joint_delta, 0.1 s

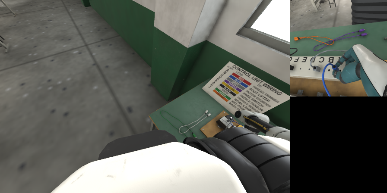R joints -36 66 67 85 -96 -110, -55 -624 105, -67 -25 -70, -17 97 -18, 3, tips 15 35 124, 16 59 126, 7 45 63, -10 43 57, -22 41 51. Torso joints 454. Base. Head -12 57. Camera 56 -22 783, 53 -11 -84, -21 -98 0

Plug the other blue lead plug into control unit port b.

R501500500500500500497t501506498i501492498m500500500r499500499l500500500 B500500500
